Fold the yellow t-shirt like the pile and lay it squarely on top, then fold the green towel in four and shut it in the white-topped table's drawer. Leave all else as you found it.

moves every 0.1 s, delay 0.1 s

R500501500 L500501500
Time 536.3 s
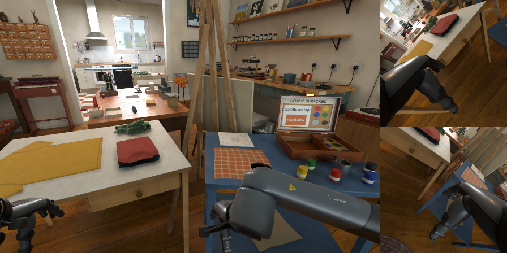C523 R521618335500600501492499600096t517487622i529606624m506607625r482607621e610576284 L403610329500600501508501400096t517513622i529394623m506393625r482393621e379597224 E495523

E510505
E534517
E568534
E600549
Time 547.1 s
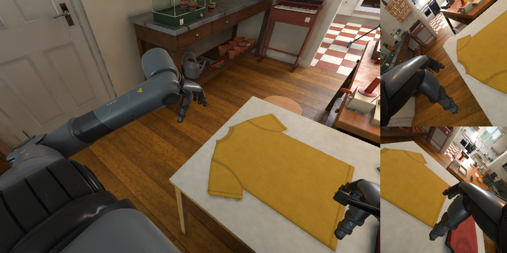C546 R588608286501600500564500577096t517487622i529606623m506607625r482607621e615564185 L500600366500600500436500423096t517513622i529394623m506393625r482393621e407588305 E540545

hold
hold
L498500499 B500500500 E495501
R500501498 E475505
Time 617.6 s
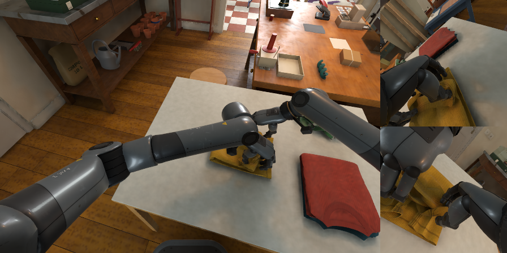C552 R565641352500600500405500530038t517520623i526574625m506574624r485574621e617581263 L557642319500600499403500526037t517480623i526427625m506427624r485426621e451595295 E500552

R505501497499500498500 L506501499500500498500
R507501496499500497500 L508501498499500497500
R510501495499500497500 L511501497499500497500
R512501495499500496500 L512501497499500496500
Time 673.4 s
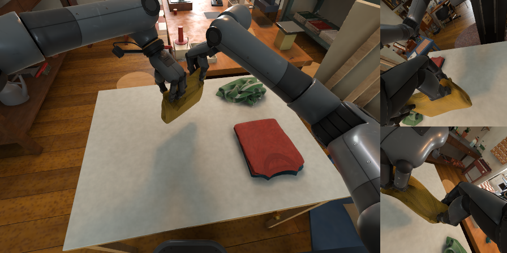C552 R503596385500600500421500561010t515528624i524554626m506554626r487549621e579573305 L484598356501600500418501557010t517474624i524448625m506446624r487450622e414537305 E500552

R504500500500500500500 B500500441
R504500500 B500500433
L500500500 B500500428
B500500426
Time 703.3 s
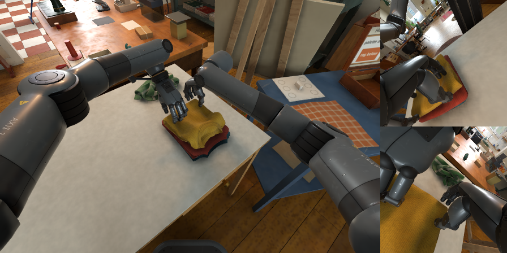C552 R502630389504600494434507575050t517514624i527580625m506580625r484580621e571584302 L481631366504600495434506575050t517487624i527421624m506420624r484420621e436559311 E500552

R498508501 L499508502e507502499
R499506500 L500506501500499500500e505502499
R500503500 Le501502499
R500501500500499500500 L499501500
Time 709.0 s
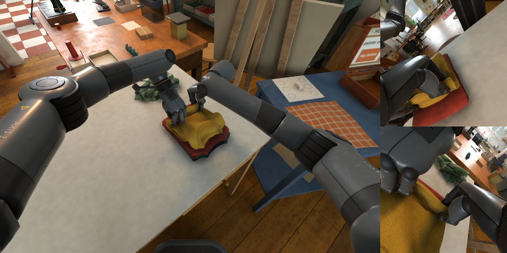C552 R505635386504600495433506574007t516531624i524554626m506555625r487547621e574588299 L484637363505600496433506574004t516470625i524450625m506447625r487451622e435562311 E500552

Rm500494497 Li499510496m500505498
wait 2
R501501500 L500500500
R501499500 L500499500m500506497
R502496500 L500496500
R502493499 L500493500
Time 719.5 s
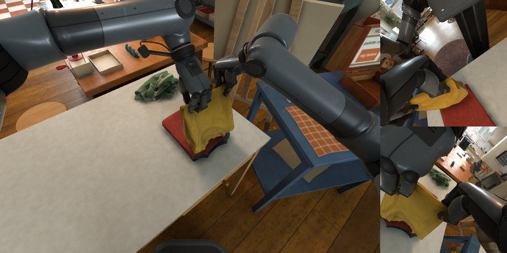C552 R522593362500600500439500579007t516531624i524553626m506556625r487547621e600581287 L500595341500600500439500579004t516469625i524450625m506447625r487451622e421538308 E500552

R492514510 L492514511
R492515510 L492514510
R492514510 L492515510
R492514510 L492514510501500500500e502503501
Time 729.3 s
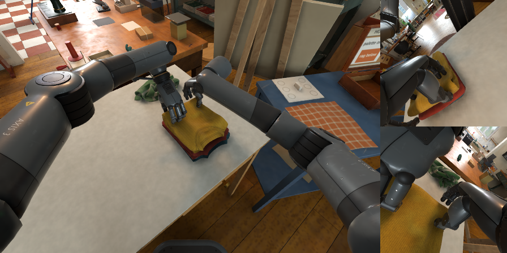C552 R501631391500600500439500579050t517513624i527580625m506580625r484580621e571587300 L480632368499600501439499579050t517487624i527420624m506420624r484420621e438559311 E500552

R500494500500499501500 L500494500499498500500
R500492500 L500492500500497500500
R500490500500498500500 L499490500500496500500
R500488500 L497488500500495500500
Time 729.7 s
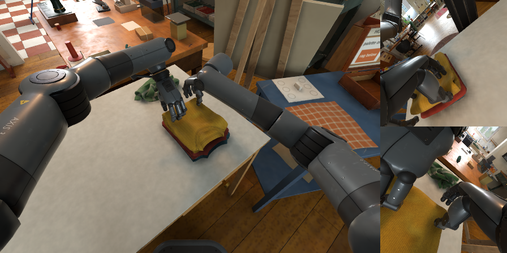C552 R501627390500600500437500578050t517513624i527580625m506580625r484580621e572586300 L479629368499600500436500577050t517487624i527420624m506420624r484420621e436558311 E500552

R500488501500498500500 L497487500500495499500
R500488501500497500500 L496487500500495499500e488489500
R500488501500497500500 L496488500499494500500e489491499
R500490501500498500500 L496489501499492500500e487493497
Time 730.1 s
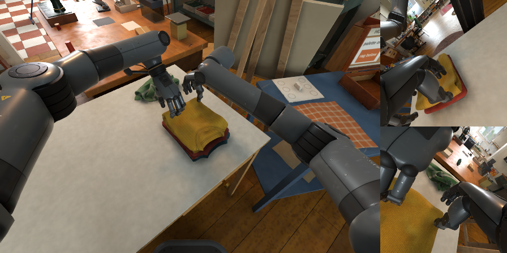C552 R501622391500600500435500576050t517513624i527580625m506580625r484580621e572584302 L478623368500600500430500571050t517487624i527420624m506420624r484420621e430554311 E500552

R500491501500498500500 L495490501500490500500
R499491502500497500500 L492490501500486500500
R499492503 L489490500500483500500
R499492504500498500500 L485490500500481500500
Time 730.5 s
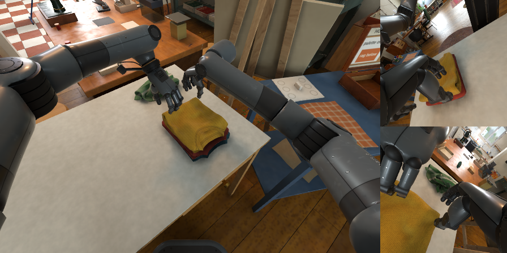C552 R501618392500600500432500574050t517513624i527580625m506580625r484580621e572582303 L475619369500600500417500556050t517487624i527420624m506420624r484420621e421551308 E500552

R499493504500498500500 L483490500500480500500
R499492505500497500500 L481490500500481500500e472487487
R499493506500497501500 L480491501500481500500
R499494506500498501500 L479491502500481500500
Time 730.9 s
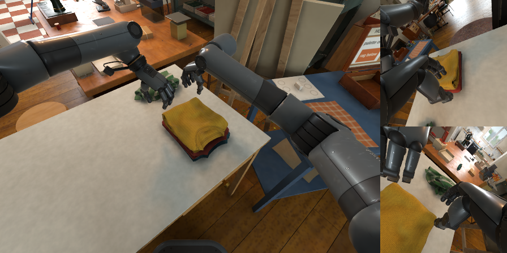C552 R500615394500600500430500571050t517513624i527580625m506580625r484580621e570580304 L468615369499600500406500533050t517487624i527420624m506420624r484420621e411547304 E500552

R498494506500498500500 L478493501500481500500
R498495506500498500500 L478494501500481500500
R497496506500498500500 L479495502500481500500
R497498506500497500500 L481496503500481500500e483491485
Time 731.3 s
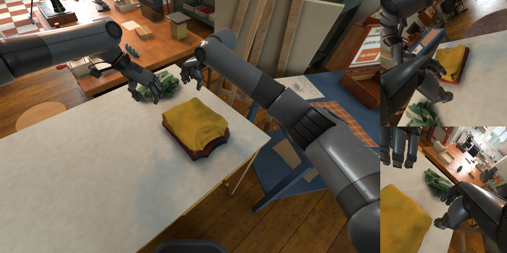C552 R499613397499600500427500569050t517513624i527580625m506580625r484580621e567577306 L458612370500600500400500501050t517487624i527420624m506420624r484420621e399542296 E500552

R497499505500497500500 L482498503500481500500e486489487
R497499505500498500500 L484499503500481500500
R496500505500498500500 L485500503500481500500
R496500505500498500500 L485500504500481500500
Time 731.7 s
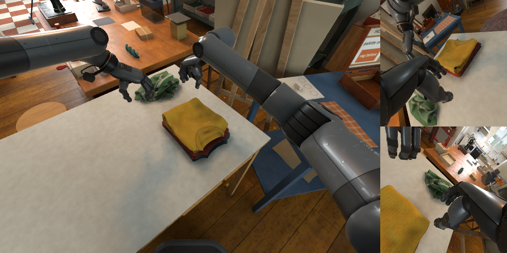C552 R498613399500600500425500566050t517513624i527580625m506580625r484580621e563575308 L450612371500600499404500472050t517487624i527420624m506420624r484420621e393538290 E500552

R496500505501498500500 L485500504500481500500
R495500505501497500500 L485500504501481500500
R495500505500497500500 L485500504501481500500
R495499506500498500500 L486501505500481500500e496490492
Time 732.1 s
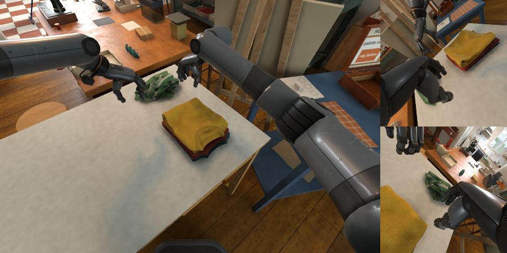C552 R496613401500600500423500563050t517513624i527580625m506580625r484580621e560573309 L445612373500600500414500449050t517487624i527420624m506420624r484420621e390536286 E500552

R496500506500498500500 L487502505500482500500e498489494
R496500506500498501500 L488501505500483501500e498490494
R496500505500498501500 L490501504500485501500e499492496
R497499504 L492501503500488500500e500493497
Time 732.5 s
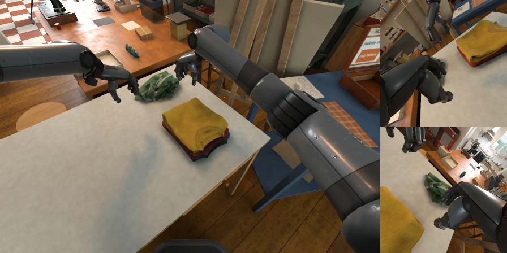C552 R494613404499600500420499561050t517513624i527580625m506580625r484580621e553569310 L439613375500600499432500427050t517487624i527420624m506420624r484420621e389531283 E500552

R498499503500499500500 L493501502500491500500e500496498
R499500502 L496501501500494500500
R499500501 L498501501500496500500
L499500501
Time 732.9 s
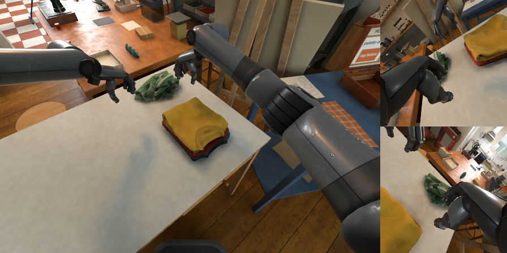C552 R493613405499600500420500560050t517513624i527580625m506580625r484580621e551567311 L437613376500600499440500420050t517487624i527420624m506420624r484420621e389530282 E500552

hold
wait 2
R501500500 L501500500 B500500501
R502500499 L501500499 B501500502
R503500497 L502500498 B503500505
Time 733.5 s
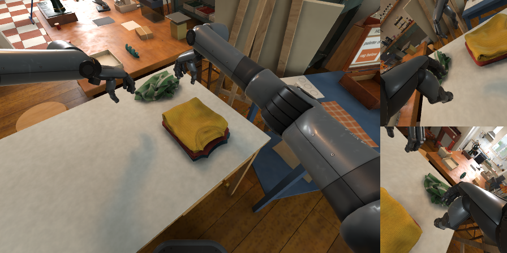C552 R493613405499600500420500560050t517513624i527580625m506580625r484580621e551567311 L437613376500600499440500420050t517487624i527420624m506420624r484420621e389530282 E500552

R504500496 L503500497500501500500 B504500507
R505499496500501500500 L505500497 B505500510
R508499494 L507500496500501500500 B506500511
R511500492500502499500 L509500495500502500500 B507500513
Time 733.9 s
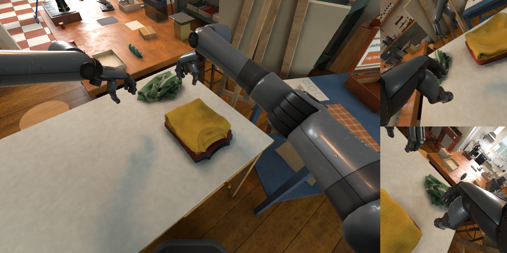C552 R496612403499600500420499561050t517513624i527580625m506580625r484580621e557570310 L439613374500600499439500421050t517487624i527420624m506420624r484420621e389529282 E500552

R514500491500502499500 L511500495500502500500 B509500514
R517500490500503500500 L514500496500503500500 B510500516
R519500490500503500500e528508492 L516500496500503500500 B511500518
R520501488500503500500 L518500495500503500500 B511500520
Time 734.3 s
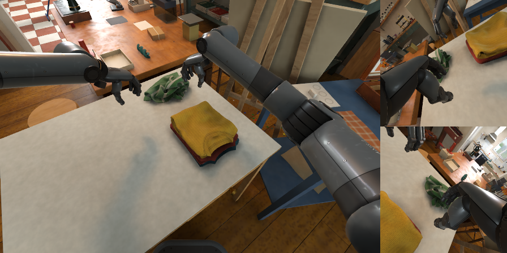C552 R503613398500600500423500564050t517513624i527580625m506580625r484580621e567575307 L444613372500600499436499423050t517487624i527420624m506420624r484420621e389529282 E500552

R521499486500503500500 L519499493500503500500 B512500521
R523499485500504500500 L520500493500504500500 B512500522
R525499485499504500500 L522500494500504500500e506496506 B513500523
R527501484499504500500 L524500493500504500500e507496507 B514500523
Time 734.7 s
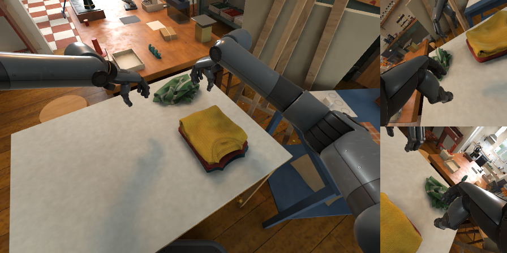C552 R513613392500600500427499568050t517513624i527580625m506580625r484580621e580579302 L453613370500600499432499427050t517487624i527420624m506420624r484420621e391529285 E500552

R528500484500504500500 L524499493500504500500e506497506 B514500524
R528500483500505500500 L525500492500505500500e506500507 B514500524
R527499481499505500500 L525500491500505500500e507498507 B514500525
R527499481499504500500 L524500491500505500500 B515500524
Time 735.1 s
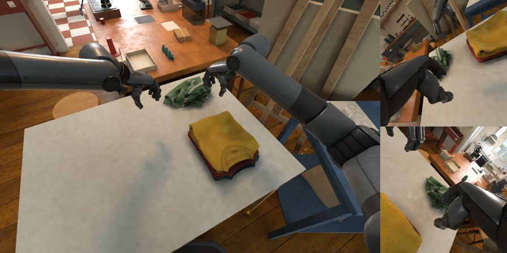C552 R525613385499600501432499573050t517513624i527580625m506580625r484580621e591582294 L464613366500600499427499431050t517487624i527420624m506420624r484420621e394528288 E500552

R528500481500504499500 L525500491500505500500 B514500524
R528500481500505499500 L525500492500505499500 B514500524
R526500480499505500500 L525500491500504499500 B513500523
R525499481500504500500 L524499491500504500500 B513500522
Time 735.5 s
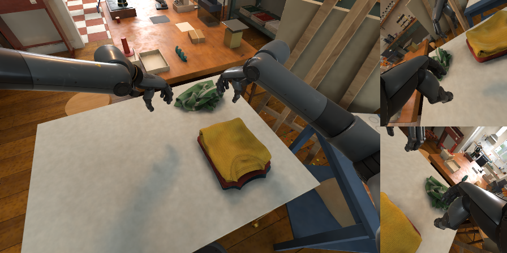C552 R536613377500600500437499578050t517513624i527580625m506580625r484580621e602583284 L474613363500600499423500437050t517487624i527420624m506420624r484420621e397528291 E500552

R525500481500504500500 L523500491500505500500 B512500521
R524500482500504500500 L522500491500505500500e509498507 B512500520
R522500483499504500500 L521500491500504500500e509497507 B511500518
R521500483499504500500 L520499493501504500500 B510500516
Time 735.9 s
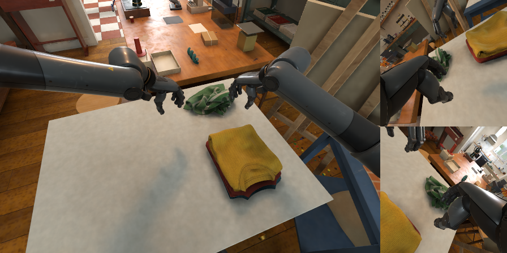C552 R546613370499600501441499581050t517513624i527580625m506580625r484580621e609583275 L483613359500600499419499442050t517487624i527420624m506420624r484420621e400528293 E500552

R519500484500504500500 L518500493500504500500 B509500515
R517500486500503499500 L516500493500503500500 B508500513
R515499488499503499500 L515499494500503500500 B506500511
R513499489499503500500 L513500495 B505500508
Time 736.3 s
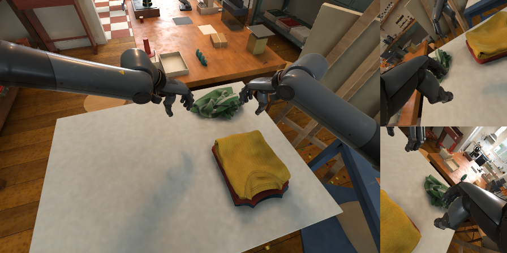C552 R554613364500600501446499584050t517513624i527580625m506580625r484580621e614581267 L491613357499600500416499446050t517487624i527420624m506420624r484420621e404528296 E500552

R511499491500502500500 L511500496500502499500 B504500506
R509500493500502500500 L509500497500502499500 B503500504
R507500496 L506500499500502500500
R505500497500501500500 L505500500
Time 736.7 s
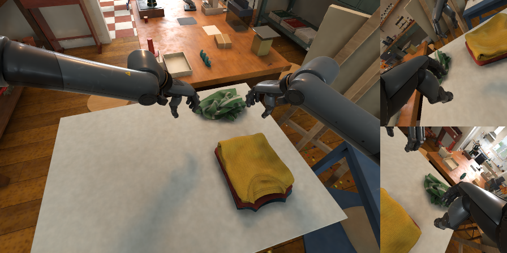C552 R559613360500600500449500586050t517513624i527580625m506580625r484580621e618579262 L495613355500600499414500449050t517487624i527420624m506420624r484420621e406529298 E500552

R504500498 L504499500
R504500498 L503499500
R502500499
hold
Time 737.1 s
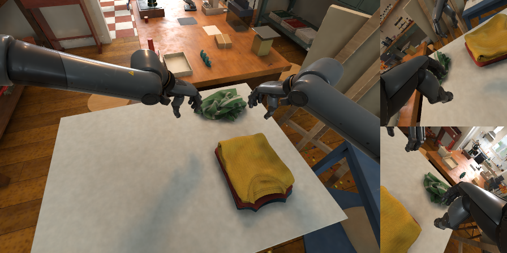C552 R560613360500600500449499586050t517513624i527580625m506580625r484580621e618579261 L497613355500600499414500449050t517487624i527420624m506420624r484420621e407529299 E500552

L500500500500501500500
hold
hold
hold
B504500500
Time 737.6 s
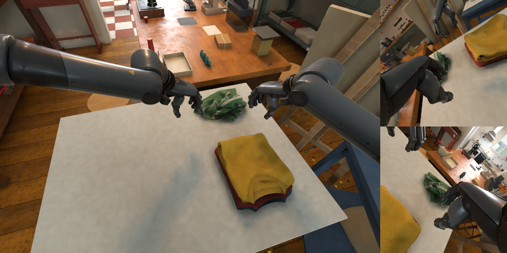C552 R560613360500600500449500586050t517513624i527580625m506580625r484580621e618579261 L497613355500600499413500450050t517487624i527420624m506420624r484420621e407529299 E500552

B517500500
B532500501
B543500501
B543500502
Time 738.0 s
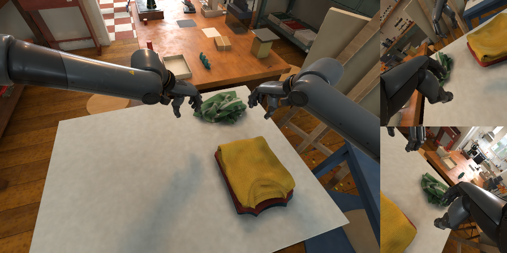C551 R560612360500600501449499586050t517513624i527580625m506580625r484580621e618579263 L497612356500600500413500450050t517487624i527420624m506420624r484420621e407529301 E500552

B534500502
B517500502
hold
hold
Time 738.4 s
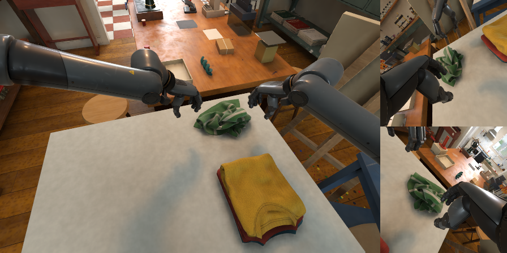C552 R560614358500600499449500586050t517513624i527580625m506580625r484580621e618579258 L497614354500600498414499450050t517487624i527420624m506420624r484420621e406528295 E500552

hold
hold
hold
hold
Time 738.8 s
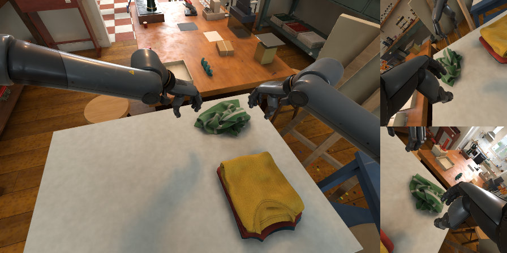C552 R560613360500600500449499586050t517513624i527580625m506580625r484580621e618579262 L497613355500600500414500450050t517487624i527420624m506420624r484420621e407529299 E500552

hold
hold
hold
R500501504t500502500i500498500m500498500r500498500
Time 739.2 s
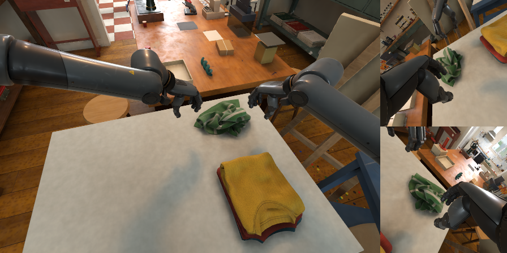C552 R560613360500600500449499586050t517513624i527580625m506580625r484580621e618579262 L497613355500600500414500450050t517487624i527420624m506420624r484420621e407529299 E500552

R500501508i500499500m500499500r500496500
R499500513500501500500t500507499i500497500m500498500
R499500518t500500499i500500501m500499500
R499501524500501500500t500506499i500496500m500497500
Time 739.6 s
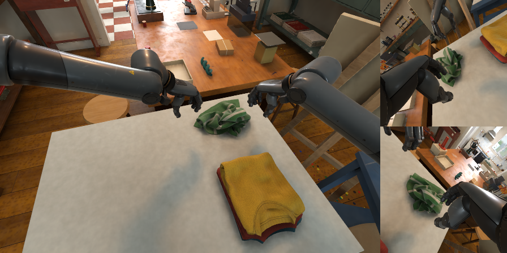C552 R560613364500600500450500586044t517517624i526578625m506578625r485577621e616580266 L497613355500600499414500450050t517487624i527420624m506420624r484420621e407529299 E500552

R499501530500502500500t500500501i500498500
R499502532500502500500t500505500i500497499
R498503531t500499500i500500499
R497503529501502500500i500501500
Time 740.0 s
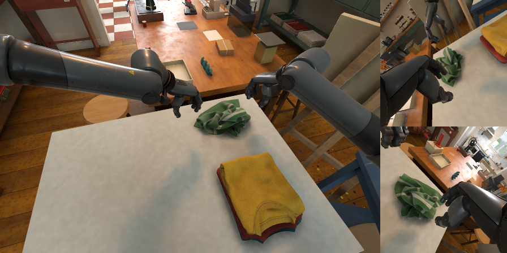C552 R559614375500600500451500587040t517519624i526575625m506576625r485576621e611581274 L497613355500600499414499450050t517487624i527420624m506420624r484420621e407529299 E500552

R497504528501502500500
R497507528500502500500i500500501
R497511528500502500500t500499500
R497515527501502500500
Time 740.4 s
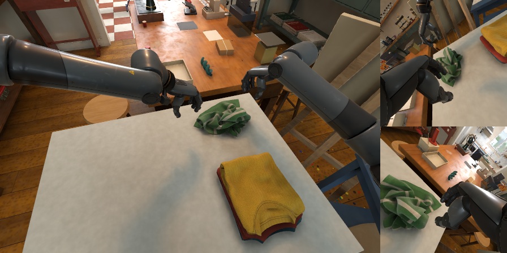C552 R558616389500600499454501589041t517518623i526576625m506576625r485576621e601581286 L497613355500600500414500450050t517487624i527420624m506420624r484420621e407529299 E500552

R497518525
R497517520501501500500
R498515516
R499511511500501500500
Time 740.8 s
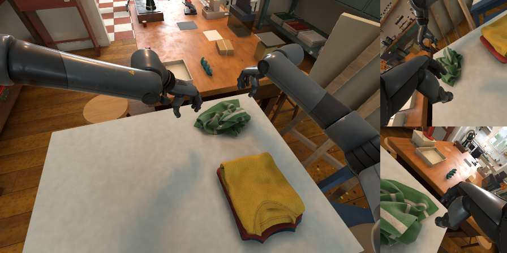C552 R557623399500600500455500590042t517518623i526576625m506576625r485576621e594582292 L497613355500600499414500450050t517487624i527420624m506420624r484420621e407529299 E500552

R499506506
R499502502
hold
hold
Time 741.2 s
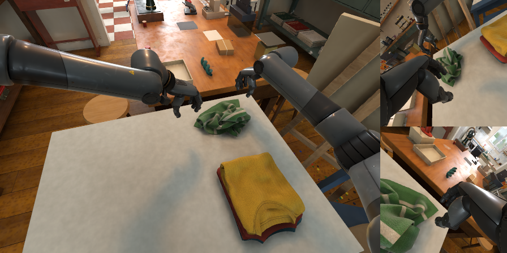C552 R556626401500600500456500590042t517518623i526576625m506576625r485576621e592582293 L497613355500600499414500450050t517487624i527420624m506420624r484420621e407529299 E500552

R500500500
Rt500502501i500498500m500498500r500498500
R499502501500501500500t500504500i500496499m500499500
R498504502500502500500t500502500i500499500m500498500r500498500
R497508504500504500500m500499500
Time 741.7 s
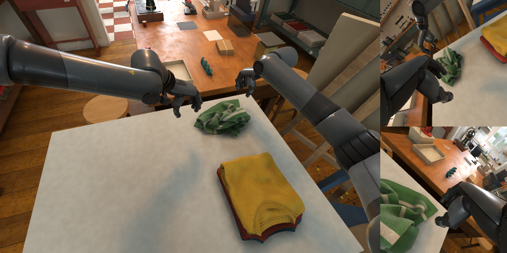C552 R556626402500600500457500590037t517520624i526573625m506575625r485575621e591583294 L497613355500600499414500450050t517487624i527420624m506420624r484420621e407529299 E500552

R496511505500505499500i500501500
R495515506501506499500
R495516506501507500500
R496518504500507500500
